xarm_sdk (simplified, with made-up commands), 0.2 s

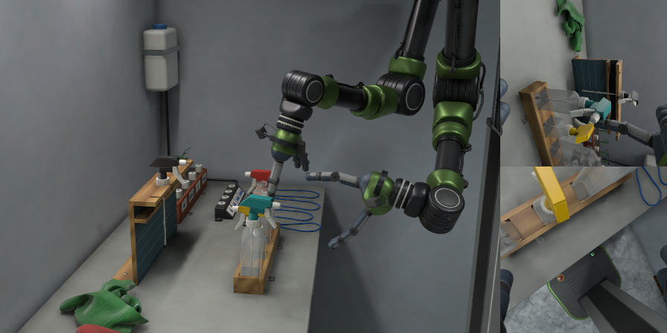R 426 86 254, 3 -40 -92, -42 -84 35, 126, tips 0 -74 146, 12 74 147, -12 74 147. L 327 272 255, 92 -6 -39, 37 -18 91, 126, tips 0 75 145, 12 -74 147, -12 -74 147. Base. Camera 285 1532 712, 15 -95 -28, -99 -16 0
right.set_servo_cartesian([425.7, 86.0, 254.1, 159.4, -11.3, -22.7])
right.set_gripper_position(850)
right.move_thumb(0.0, -74.0, 146.4)
right.move_index(11.5, 74.5, 146.5)
right.move_middle(-11.5, 74.2, 147.0)
left.set_servo_cartesian([326.9, 271.7, 254.9, 113.1, -8.4, 82.5])
left.set_gripper_position(850)
left.move_thumb(0.0, 75.2, 145.4)
left.move_index(11.5, -74.1, 146.5)
left.move_middle(-11.5, -74.1, 146.5)
base.move(0.0, 0.0, 0.0)

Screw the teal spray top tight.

right.set_servo_cartesian([449.0, 128.5, 253.5, 159.5, -11.1, -22.6])
right.move_thumb(0.0, -74.6, 145.7)
right.move_index(11.5, 74.4, 146.6)
right.move_middle(-11.5, 74.1, 147.0)
left.set_servo_cartesian([327.1, 272.0, 254.7, 113.2, -8.3, 82.5])
base.move(0.0, -0.1, 0.0)
